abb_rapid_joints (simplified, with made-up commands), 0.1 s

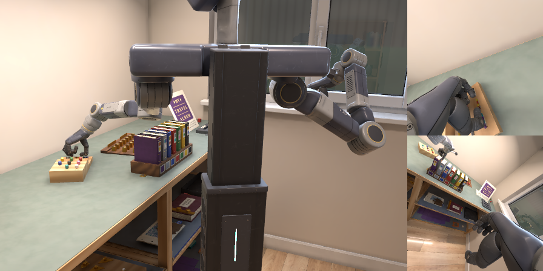R joints 99 63 -43 107 99 -104 -37, 323 -415 290, 14 0 -99, 78 62 11, 50, tips 15 14 124, 21 79 125, 4 79 125, -13 80 122, -27 82 109. L joints 6 69 82 36 -104 -55 61, 585 541 26, -1 0 -100, -2 -100 0, 14, tips 18 -27 107, 17 -67 108, 7 -44 74, -10 -40 66, -22 -39 60. Torso joints 632. Base. Camera -1059 224 590, 95 -14 -28, -14 -99 2
T_ROB_R: MoveAbsJ [99.2,62.9,-42.5,106.7,99.3,-104.4,-37.0], v10, fine, tool0;
T_ROB_R: g_MoveTo 49.8;
T_ROB_R: Set_thumb [14.5,14.4,124.0];
T_ROB_R: Set_index [20.9,78.9,125.3];
T_ROB_R: Set_middle [4.3,79.5,125.0];
T_ROB_R: Set_ring [-12.7,80.3,121.5];
T_ROB_R: Set_little [-27.2,82.0,109.2];
T_ROB_L: MoveAbsJ [5.6,69.0,82.0,35.6,-104.2,-55.2,60.9], v10, fine, tool0;
T_ROB_L: g_MoveTo 14.0;
T_ROB_L: Set_thumb [17.8,-26.6,106.7];
T_ROB_L: Set_index [17.4,-67.3,107.9];
T_ROB_L: Set_middle [6.6,-43.8,74.3];
T_ROB_L: Set_ring [-9.8,-40.4,65.8];
T_ROB_L: Set_little [-21.7,-39.1,59.7];
Set_torso [631.6];
Set_base [0.0,0.0,0.0];

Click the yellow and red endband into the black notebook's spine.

T_ROB_R: MoveAbsJ [99.2,62.9,-42.5,106.7,99.3,-104.3,-36.9], v10, fine, tool0;
T_ROB_R: g_MoveTo 49.9;
T_ROB_R: Set_thumb [14.7,14.1,124.0];
T_ROB_R: Set_index [20.8,79.6,125.0];
T_ROB_R: Set_middle [4.3,79.4,124.8];
T_ROB_R: Set_ring [-12.8,80.2,121.5];
T_ROB_R: Set_little [-27.3,82.4,108.8];
T_ROB_L: MoveAbsJ [6.1,68.2,81.7,34.4,-104.1,-54.8,62.0], v50, fine, tool0;
T_ROB_L: g_MoveTo 14.5;
T_ROB_L: Set_thumb [17.7,-26.6,107.2];
T_ROB_L: Set_index [17.6,-67.0,107.7];
T_ROB_L: Set_middle [6.1,-44.3,73.7];
T_ROB_L: Set_ring [-9.8,-40.1,65.9];
T_ROB_L: Set_little [-21.5,-39.1,59.8];
Set_base [0.1,0.1,0.0];
